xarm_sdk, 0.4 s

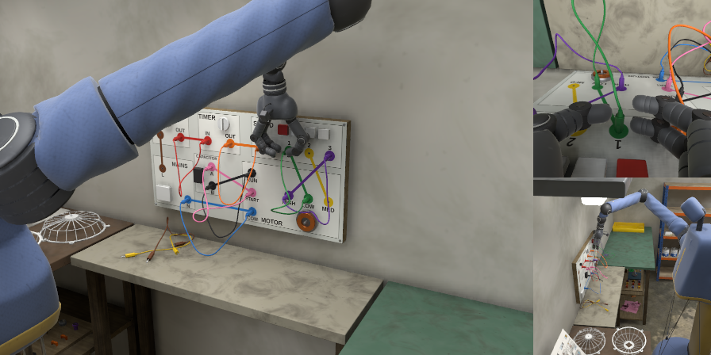R 838 -265 1158, 21 0 -98, -2 100 -1, 23, tips 0 -24 159, 15 22 160, -15 21 160. Base. Camera -398 -933 1526, 83 48 -29, 50 -87 -1
arm.set_servo_cartesian([837.5, -264.9, 1158.2, -179.6, 12.4, -179.0])
arm.set_gripper_position(129)
arm.move_thumb(0.0, -24.1, 159.2)
arm.move_index(15.2, 21.7, 160.2)
arm.move_middle(-15.2, 21.3, 159.9)
base.move(0.0, 0.0, 0.0)

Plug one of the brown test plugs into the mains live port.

arm.set_servo_cartesian([776.3, -261.5, 1178.6, -179.7, 11.4, -178.0])
arm.set_gripper_position(112)
arm.move_thumb(0.0, -21.9, 158.2)
arm.move_index(15.2, 20.8, 159.6)
arm.move_middle(-15.2, 20.7, 159.6)
base.move(0.1, 0.0, 0.0)
